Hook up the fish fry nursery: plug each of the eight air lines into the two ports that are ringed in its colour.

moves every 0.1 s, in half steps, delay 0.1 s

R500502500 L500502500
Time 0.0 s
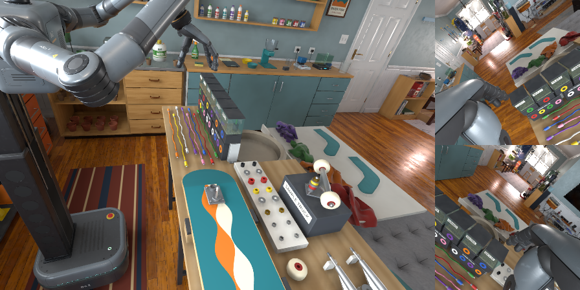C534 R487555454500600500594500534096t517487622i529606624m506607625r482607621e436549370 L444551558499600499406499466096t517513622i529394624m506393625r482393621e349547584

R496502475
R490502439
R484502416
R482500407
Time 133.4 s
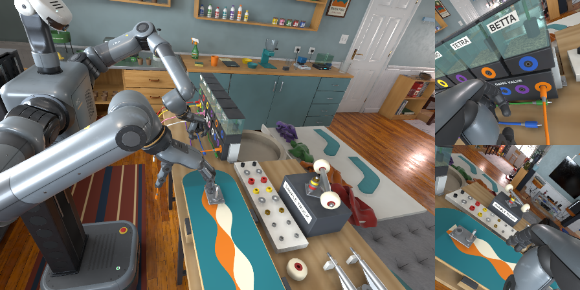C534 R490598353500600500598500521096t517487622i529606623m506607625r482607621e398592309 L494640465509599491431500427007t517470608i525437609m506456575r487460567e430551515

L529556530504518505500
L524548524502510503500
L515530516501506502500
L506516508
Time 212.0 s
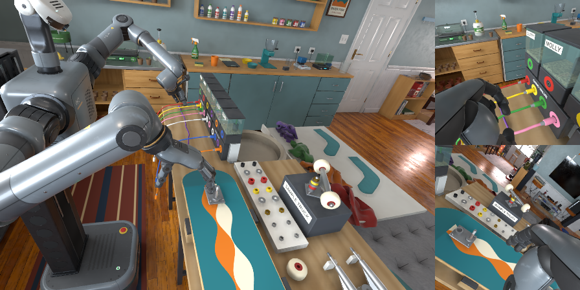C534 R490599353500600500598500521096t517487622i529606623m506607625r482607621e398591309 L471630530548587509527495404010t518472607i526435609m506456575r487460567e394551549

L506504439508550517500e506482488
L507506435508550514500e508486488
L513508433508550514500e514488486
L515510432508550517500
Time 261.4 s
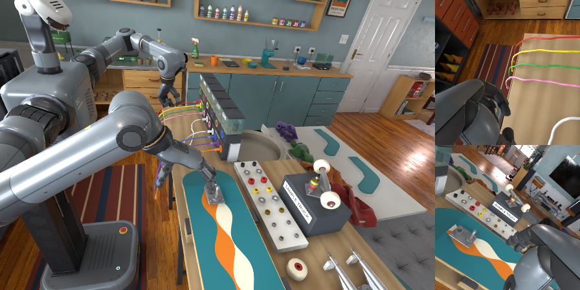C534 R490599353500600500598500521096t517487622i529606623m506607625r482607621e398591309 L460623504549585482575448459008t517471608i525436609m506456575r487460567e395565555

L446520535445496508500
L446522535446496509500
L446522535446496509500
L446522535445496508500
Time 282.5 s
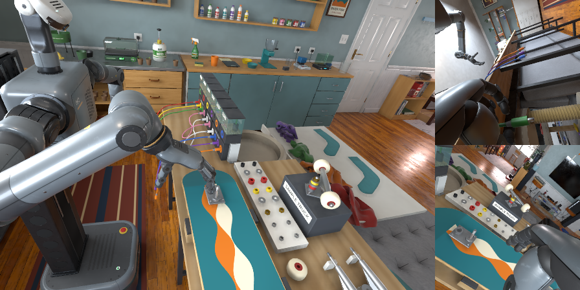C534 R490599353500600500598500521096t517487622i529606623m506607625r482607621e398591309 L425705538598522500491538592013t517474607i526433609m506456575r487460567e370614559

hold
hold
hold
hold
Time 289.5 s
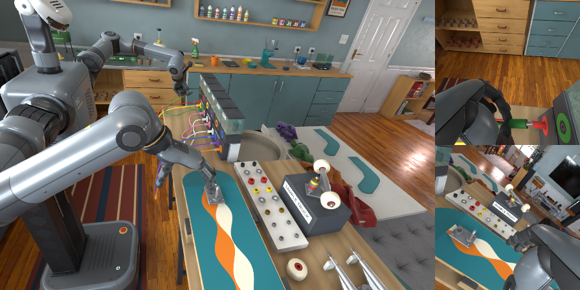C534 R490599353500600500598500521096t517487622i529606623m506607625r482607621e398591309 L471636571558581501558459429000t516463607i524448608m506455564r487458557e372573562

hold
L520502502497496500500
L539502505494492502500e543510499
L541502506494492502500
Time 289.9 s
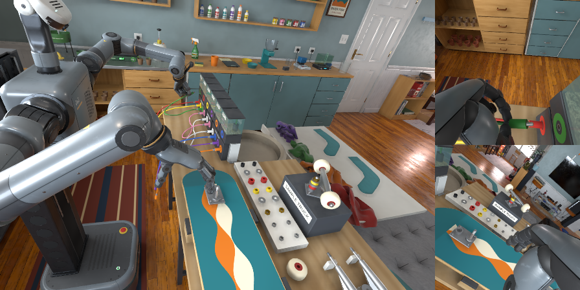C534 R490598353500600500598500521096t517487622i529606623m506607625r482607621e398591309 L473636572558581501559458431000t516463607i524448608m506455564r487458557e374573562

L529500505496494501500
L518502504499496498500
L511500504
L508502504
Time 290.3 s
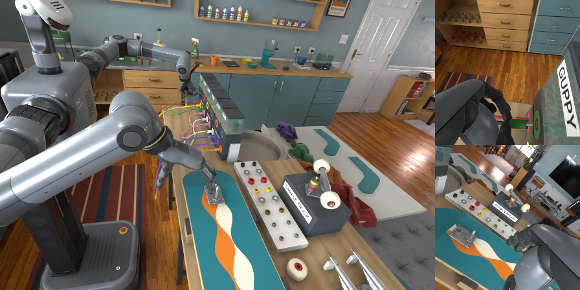C534 R490599353500600500598500521096t517487622i529606623m506607625r482607621e398591309 L480636572558582501562457434000t516463607i524448608m506455564r487458557e381575561

L510500503
L506494501
L501486502
L498482501
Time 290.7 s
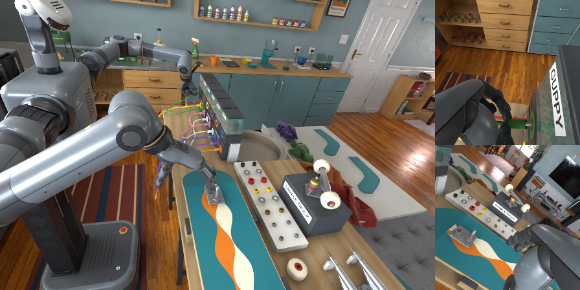C534 R490599353500600500598500521096t517487622i529606623m506607625r482607621e398591309 L481635573558582501562457435000t515463607i524447608m506455564r487458557e382576561

L501480502
L503484500
L506490501
hold
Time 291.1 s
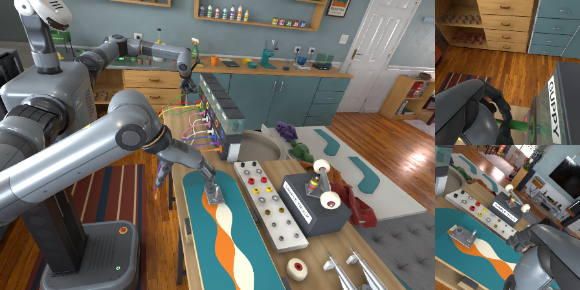C534 R490598353500600500598500521096t517487622i529606623m506607625r482607621e398591309 L480632574558582501562457435000t515463606i524447609m506455564r487458557e382575561

L506496498
hold
hold
L510496497
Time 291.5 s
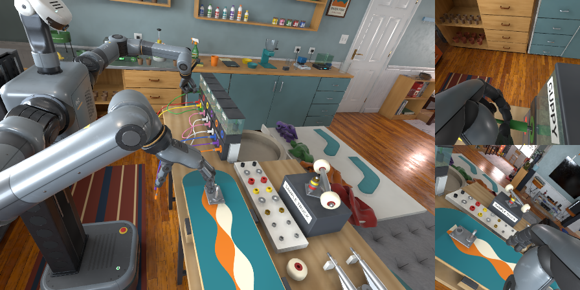C534 R490598353500600500598500521096t517487622i529606623m506607625r482607621e398591309 L480632574558582501562457435000t515462606i525447609m506455564r487458557e382575561

L515494493
L521496494
L524498499
L527500499
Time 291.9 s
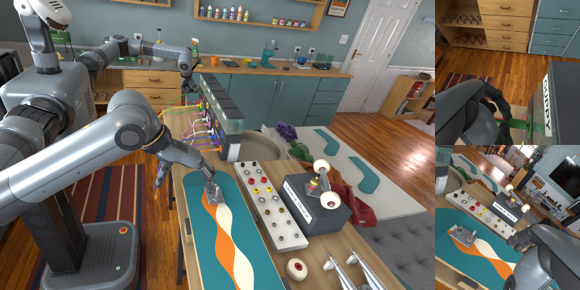C534 R490598353500600500598500521096t517487622i529606623m506607625r482607621e398591309 L481631573557582501563457435000t515461606i525445609m506455564r487458557e383575561

L527502499
L523502500
R504506499 L522500498
L515502496
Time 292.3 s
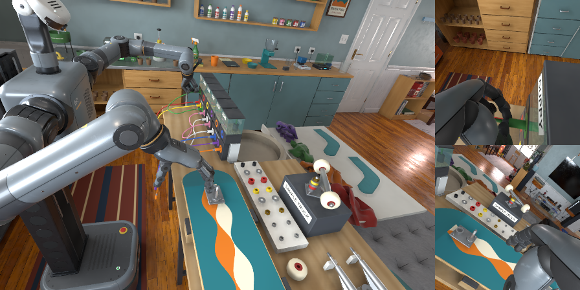C534 R489598353500600500598500521096t517487622i529606623m506607625r482607621e398591309 L482631574557582502563457435000t515461605i525445609m506455564r487458557e385576561

L505502496
L499502496
L496502495
R502502499 L496502495
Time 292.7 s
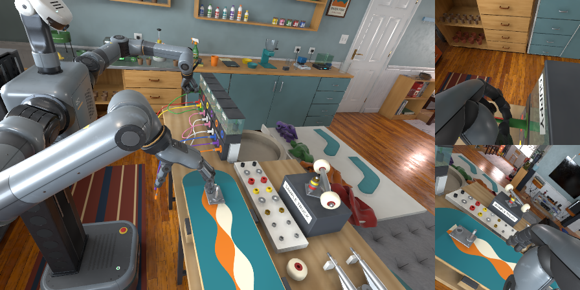C534 R490599353500600500598500521096t517487622i529606623m506607625r482607621e398592309 L482631573558581501562457435000t515461605i525445609m506455564r487458557e383575561

hold
R501502502 L498502497
hold
L498502497500500500500i499513492r500499500
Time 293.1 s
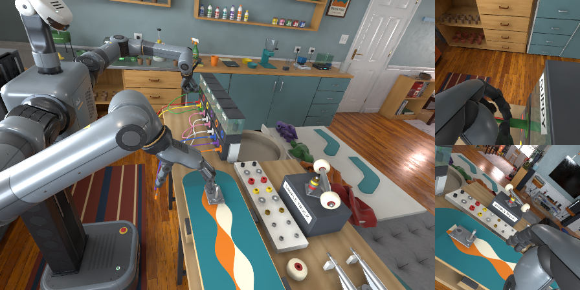C534 R490599353500600500598500521096t517487622i529606623m506607625r482607621e398591309 L482631573558581501562457435000t515461606i525445610m506455564r487458557e383575561

L500502497t503496498i499508495m500501502r500500502
L500500497t502503501i500499498m500500506r500501505
L499494498t502508502i501492499m500502508r500504508
L494486499t502509502i501491500m500501508r500502508
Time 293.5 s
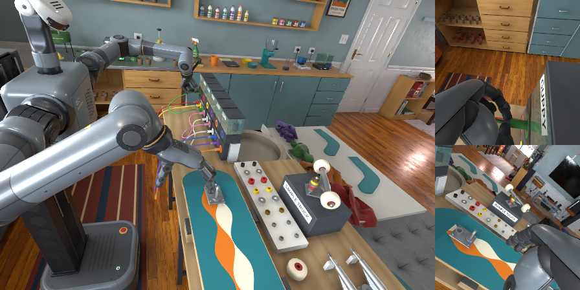C534 R490598353500600500598500521096t517487622i529606623m506607625r482607621e398591309 L482631573558582501562457435000t516463606i525444609m506456568r487459560e383575561

L482472499t502508501i501492500m500500506r500500507
R499502498 L468462498t500503500i500497500r500499503
L453456496
L441454493498500501500i500501500r500500499
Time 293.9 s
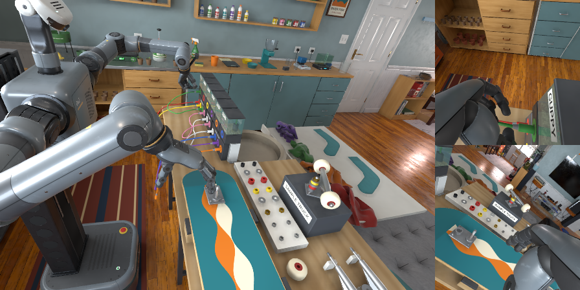C534 R490599353500600500598500521096t517487622i529606623m506607625r482607621e398591309 L477624573558581501562457435009t517471608i526436609m506456575r487460568e379573561

R499502498 L429460490496500501500
L422470488493498501500
L419484485487496503500
L422498482478494505500
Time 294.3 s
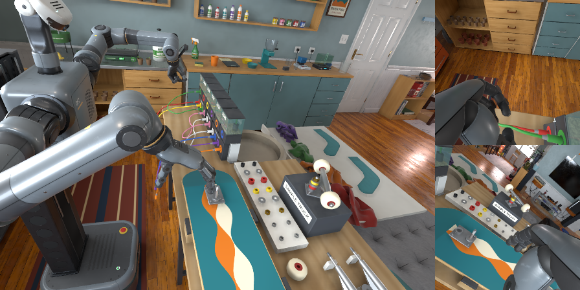C534 R490599353500600500598500521096t517487622i529606623m506607625r482607621e398591309 L463616571558581500563455436008t517471607i525437609m506456575r487460567e364566560

L432512482468492505500
L441522483458490505500
L449526484452488507500
L454528483448486508500
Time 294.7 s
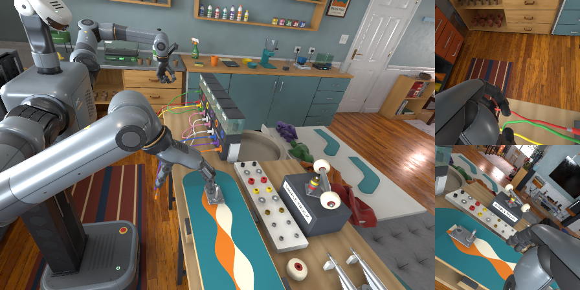C534 R490599353500600500598500521096t517487622i529606623m506607625r482607621e398591309 L446618566556581482569443455008t517471607i525437609m506456575r487460567e351561555

L456530484445486508500
L456530484447486507500
L456532484448486505500
L455530482447486507500
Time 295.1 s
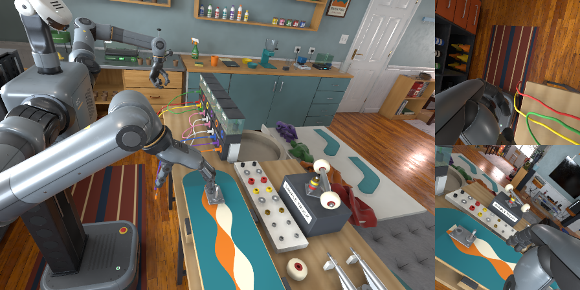C534 R490598353500600500598500521096t517487622i529606623m506607625r482607621e398591309 L437623561555572457575436487008t517471607i525437609m506456575r487460567e347560553

L455530482448486508500
L455532482449486507500
L455534482448486505500
L456534484448486505500
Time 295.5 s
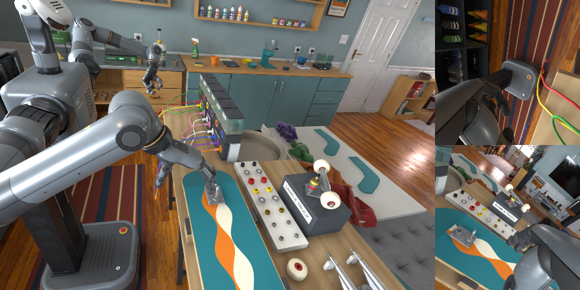C534 R490598353500600500598500521096t517487622i529606623m506607625r482607621e398591309 L428628557556557440578440517008t517471607i525437609m506456575r487460567e345560553

L458538482449484507500
L460544485452478507500
L465556492457472506500
L469566496461468505500
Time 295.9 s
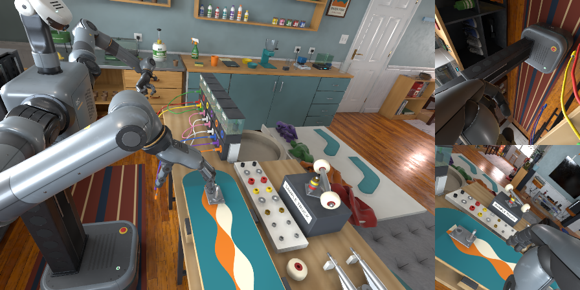C534 R490598353500600500598500521096t517487622i529606623m506607625r482607621e398591309 L418637554565533431575459552008t517471607i525437609m506456575r487460567e346562554

L473574501465464507500
L477580506466460509500
L479584506469458509500
L482584506469456509500
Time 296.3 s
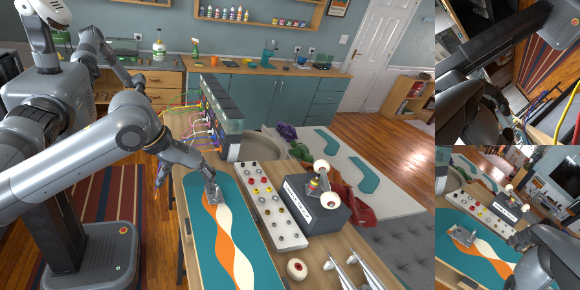C534 R490598353500600500598500521096t517487622i529606623m506607625r482607621e398591309 L413652555581520445558481579008t517471607i525437609m506456575r487460567e351568558

L481582508469456509500
L481584508470456511500
L482584506470456511500
L484584505470456511500
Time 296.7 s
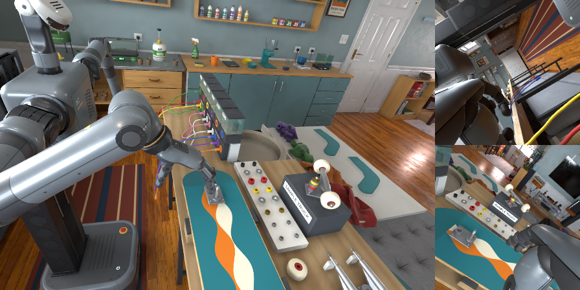C534 R490598353500600500598500521096t517487622i529606623m506607625r482607621e398591309 L409670557594517470529505595008t517471607i525437609m506456575r487460567e357580562

L484582505469456509500
L485580507471456508500
L487572506473460508500
L488560504478466507500
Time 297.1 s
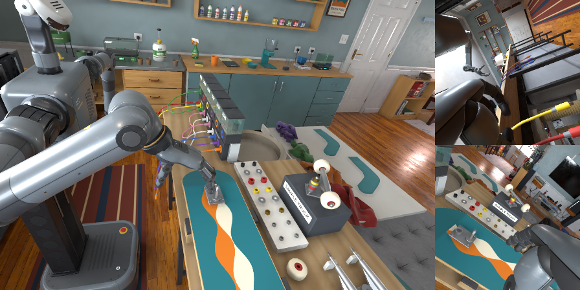C534 R490598353500600500598500521096t517487622i529606623m506607625r482607621e398591309 L406688560598520497497528596008t517471607i525437609m506456575r487460567e361596563

L492542503484476505500
L497528502491486505500
L500514503497492502500
hold
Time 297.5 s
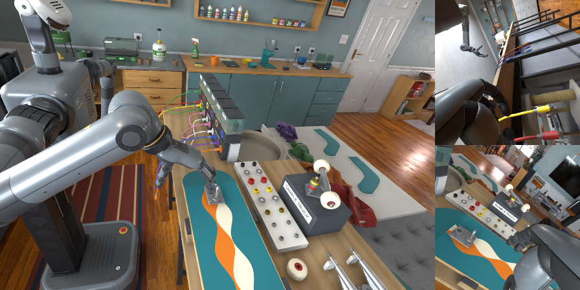C534 R490598353500600500598500521096t517487622i529606623m506607625r482607621e398591309 L404696561596524510481537591008t517471607i525437609m506456575r487460567e361606561

hold
hold
hold
L518516504t500503500i500497500
L537530509
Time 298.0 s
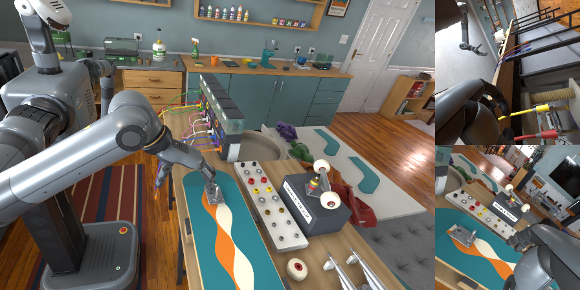C534 R490598353500600500598500521096t517487622i529606623m506607625r482607621e398591309 L404696561596524511480537591008t517471607i525437609m506456575r487460567e361606561

L541532510
L537528509
L533524507502500499500
L531522506
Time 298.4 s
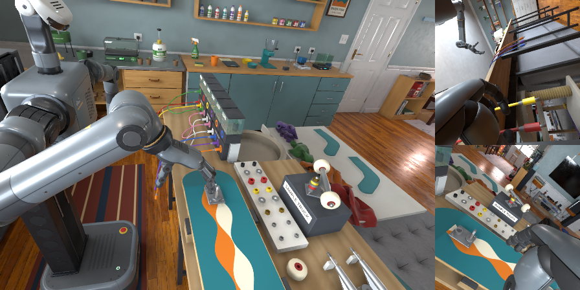C534 R490598353500600500598500521096t517487622i529606623m506607625r482607621e398591309 L413702563597524511481538591012t517474607i526434609m506456575r487460567e364612560

L527518504
L522514503
L514510502
L507506502
